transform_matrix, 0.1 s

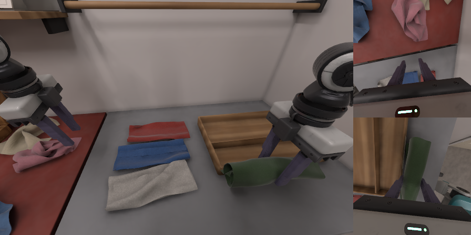R 367 -248 89, 0 0 -100, -99 -15 0, 58. L 465 319 117, 18 -4 -98, 98 13 17, 46. Base. Camera 157 0 412, 80 0 -60, 0 -100 0
right matrix: 0.146 -0.989 -0.001 0.367 -0.989 -0.146 0.002 -0.248 -0.002 0.000 -1.000 0.089; gripper: 0.058
left matrix: -0.119 0.977 0.179 0.465 0.991 0.128 -0.042 0.319 -0.064 0.173 -0.983 0.117; gripper: 0.046
base: 0.000 0.000 0.000

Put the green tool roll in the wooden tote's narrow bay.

right matrix: 0.145 -0.989 0.001 0.379 -0.989 -0.145 0.000 -0.256 0.000 -0.001 -1.000 0.092; gripper: 0.056
left matrix: -0.119 0.977 0.179 0.465 0.991 0.128 -0.041 0.319 -0.063 0.172 -0.983 0.117
